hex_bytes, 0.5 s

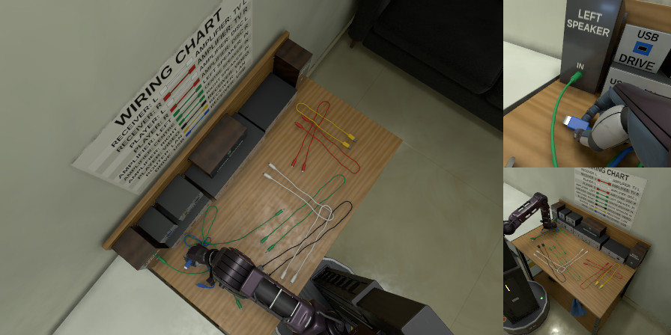R -234 1226 -61, -39 86 -34, -80 -14 58, 4, tips 14 30 104, 13 55 106, 5 37 58, -8 35 51, -18 33 47. Base. Camera 1240, 0 97 24, 100 0 0

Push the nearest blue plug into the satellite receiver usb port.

7F38298179548028C9FFF800800800800800800800800800800800800800800800800800800
